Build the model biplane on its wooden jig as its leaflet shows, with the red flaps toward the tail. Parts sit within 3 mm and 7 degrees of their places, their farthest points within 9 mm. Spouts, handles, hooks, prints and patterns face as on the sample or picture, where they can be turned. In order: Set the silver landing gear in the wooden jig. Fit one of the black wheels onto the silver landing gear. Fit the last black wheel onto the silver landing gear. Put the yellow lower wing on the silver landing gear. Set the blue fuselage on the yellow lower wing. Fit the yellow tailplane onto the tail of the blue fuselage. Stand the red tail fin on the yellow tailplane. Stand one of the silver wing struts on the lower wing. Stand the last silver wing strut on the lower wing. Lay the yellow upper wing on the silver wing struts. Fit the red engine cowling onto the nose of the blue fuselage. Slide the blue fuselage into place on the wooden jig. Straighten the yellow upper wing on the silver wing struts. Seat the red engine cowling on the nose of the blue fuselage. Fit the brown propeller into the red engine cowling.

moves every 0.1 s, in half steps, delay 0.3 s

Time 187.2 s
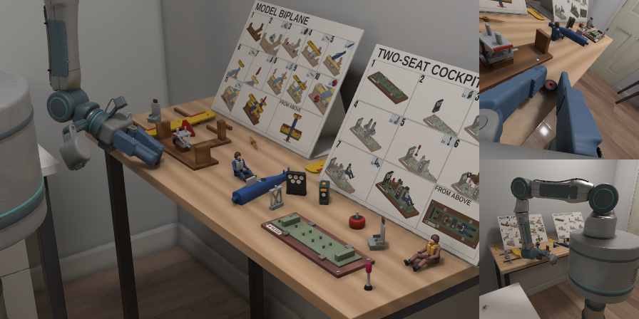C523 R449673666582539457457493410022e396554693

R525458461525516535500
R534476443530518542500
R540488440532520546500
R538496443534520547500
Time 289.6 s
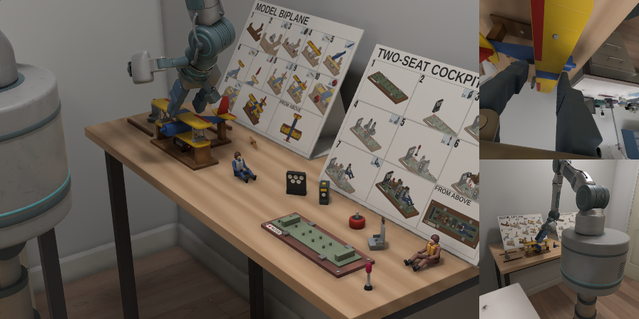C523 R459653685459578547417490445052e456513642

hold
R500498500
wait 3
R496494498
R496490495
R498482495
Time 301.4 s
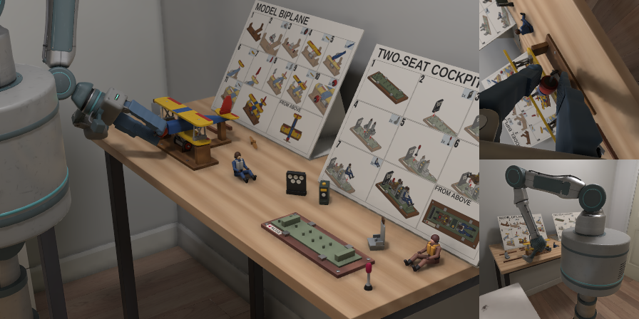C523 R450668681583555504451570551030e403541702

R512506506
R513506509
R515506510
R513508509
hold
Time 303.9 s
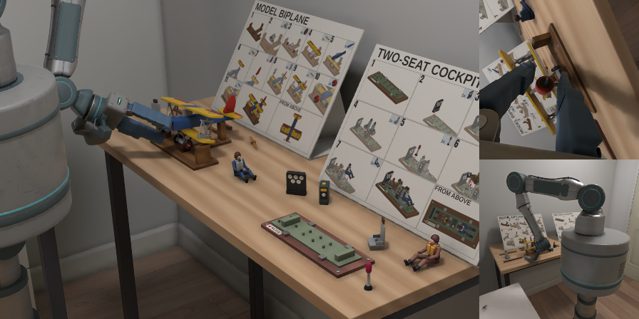C523 R453667682586548519449572547041e407548702

hold
hold
hold
R502496496503500499495
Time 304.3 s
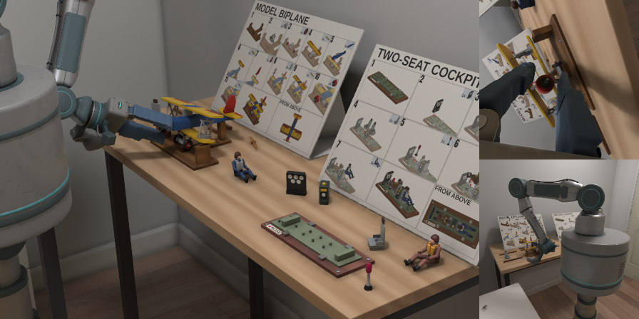C523 R453667683586543529448573545041e412554701

R505494496
R505494494500500500500
R503494495
hold
hold
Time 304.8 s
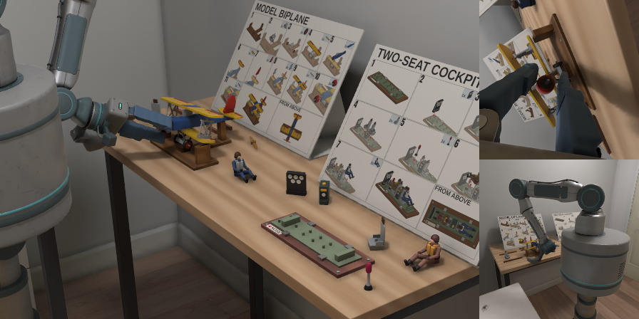C523 R454667683586542530449572546036e413555701

R501496498500500500489
hold
hold
hold
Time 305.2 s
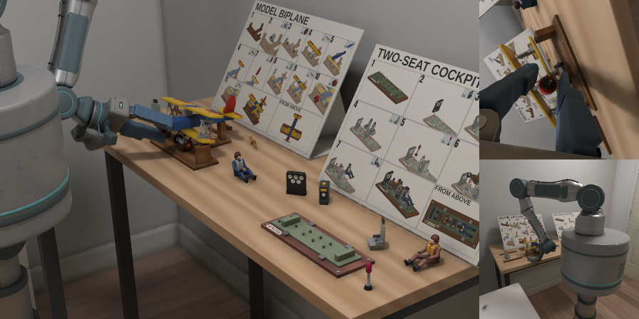C523 R454666682586542530448573545036e413555701

hold
R499500497500500500493
R499500497500500500504
hold
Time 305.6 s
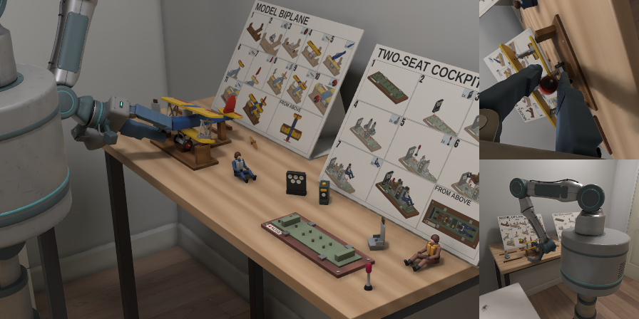C523 R454666682586542530448573545030e414554700

R501498498
hold
hold
R499498497
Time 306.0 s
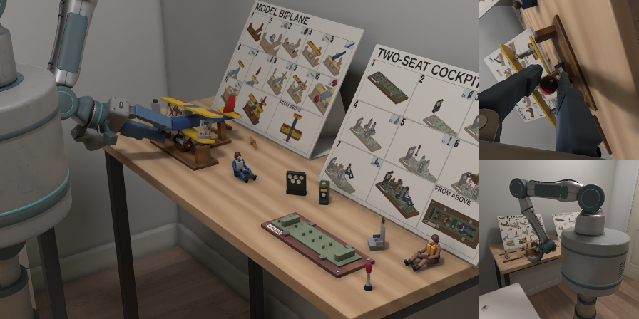C523 R454666682586542530449573545030e413554700

R497498496
R497500494
R495500493
R495500493
R494498495
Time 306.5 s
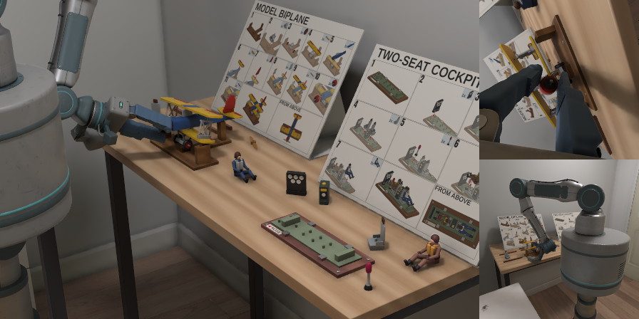C523 R454666682586542530448573545030e413554700

R496498495
hold
hold
hold
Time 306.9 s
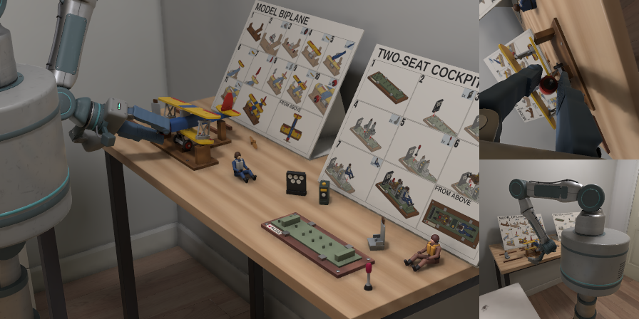C523 R453666681586542530448573545030e413555701

R502496501
R504496502
R505496503
R505496503
hold
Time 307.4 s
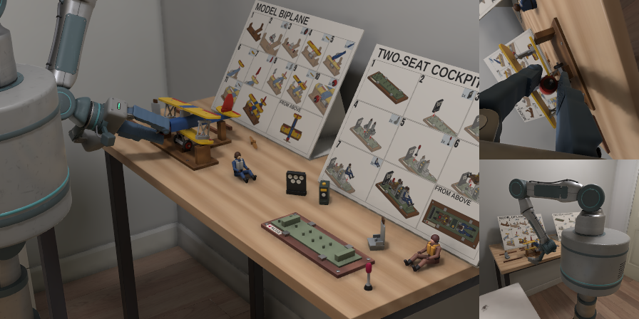C523 R453666682586542530448573545030e412555701

R504498500
R503498499498504504500
R499498497495510506500
R497498496494512508500
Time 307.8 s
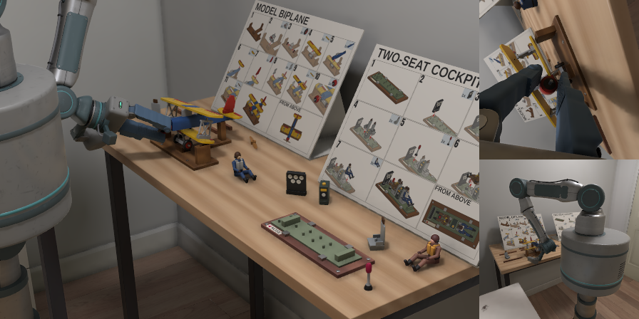C523 R454666682586542530448573545030e413554701

R496496498494514508500
R495496497493514510500
R495496497493514510500
R497498496495508506500
